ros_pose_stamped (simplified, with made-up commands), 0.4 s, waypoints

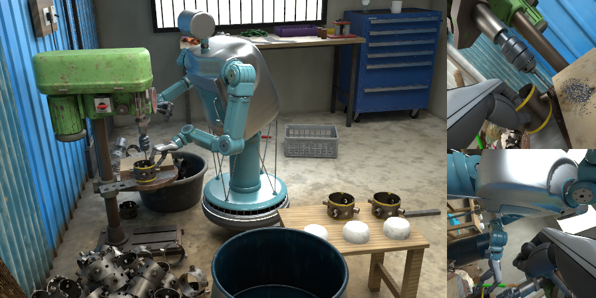R 312 -248 209, 47 72 -51, -29 67 68, 0, tips 11 47 121, 19 44 123, 4 52 127. L 475 -56 63, 48 1 -88, -88 -1 -48, 0, tips 15 -40 124, 21 -53 125, 4 -56 125. Base. Camera 1139 1700 897, -47 -79 -38, -85 52 -4
right_pose: {position: {x: 0.3120, y: -0.2476, z: 0.2086}, orientation: {x: -0.033, y: 0.867, z: 0.405, w: 0.288}}
right_gripper: {position: 0.0000}
right_thumb: {thumb_x: 0.0110, thumb_y: 0.0474, thumb_z: 0.1210}
right_index: {index_x: 0.0194, index_y: 0.0445, index_z: 0.1235}
right_middle: {middle_x: 0.0041, middle_y: 0.0517, middle_z: 0.1269}
left_pose: {position: {x: 0.4747, y: -0.0561, z: 0.0632}, orientation: {x: -0.688, y: 0.682, z: -0.172, w: 0.178}}
left_gripper: {position: 0.0000}
left_thumb: {thumb_x: 0.0147, thumb_y: -0.0397, thumb_z: 0.1238}
left_index: {index_x: 0.0208, index_y: -0.0530, index_z: 0.1251}
left_middle: {middle_x: 0.0038, middle_y: -0.0557, middle_z: 0.1249}
base: {forward: 0.0000, left: 0.0000, turn_left: 0.000}

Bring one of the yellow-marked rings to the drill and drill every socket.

right_pose: {position: {x: 0.3107, y: -0.2507, z: 0.2100}, orientation: {x: -0.036, y: 0.866, z: 0.409, w: 0.285}}
right_thumb: {thumb_x: 0.0212, thumb_y: 0.0585, thumb_z: 0.1166}
right_index: {index_x: 0.0194, index_y: 0.0377, index_z: 0.1205}
right_middle: {middle_x: 0.0043, middle_y: 0.0426, middle_z: 0.1217}
left_pose: {position: {x: 0.4643, y: -0.0738, z: 0.0591}, orientation: {x: -0.701, y: 0.672, z: -0.170, w: 0.165}}
left_thumb: {thumb_x: 0.0177, thumb_y: -0.0512, thumb_z: 0.1198}
left_index: {index_x: 0.0207, index_y: -0.0455, index_z: 0.1222}
left_middle: {middle_x: 0.0038, middle_y: -0.0528, middle_z: 0.1241}
base: {forward: -0.0001, left: 0.0000, turn_left: 0.000}
